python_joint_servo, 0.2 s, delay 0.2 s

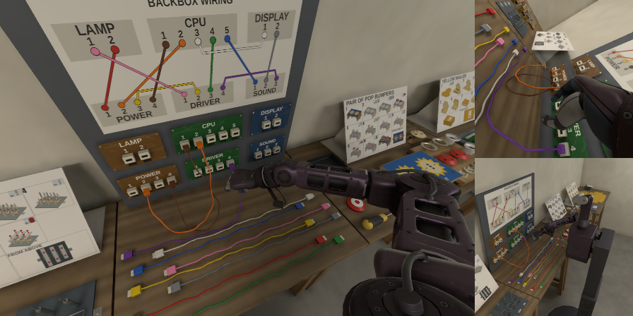R joints 49 67 -71 108 91 -22 -51, 489 -176 1016, 43 13 -89, 31 91 28, 17, tips 13 19 104, 13 60 105, 6 37 62, -8 34 56, -18 33 50. Torso joints 800. Base. Head -23 43. Camera 126 -36 1526, 67 -28 -68, -39 -92 0
arm.servo_j([0.861, 1.166, -1.245, 1.889, 1.588, -0.378, -0.885])
arm.gripper.move(0.017)
arm.move_thumb(0.013, 0.019, 0.104)
arm.move_index(0.013, 0.060, 0.105)
arm.move_middle(0.006, 0.037, 0.062)
arm.move_ring(-0.008, 0.034, 0.056)
arm.move_little(-0.018, 0.033, 0.050)
torso.move(0.800)
base.move(0.000, 0.000, 0.000)
head.move(-0.398, 0.752)

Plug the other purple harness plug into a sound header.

arm.servo_j([0.742, 1.014, -1.119, 2.033, 0.920, -0.487, 0.040])
arm.move_index(0.012, 0.060, 0.105)
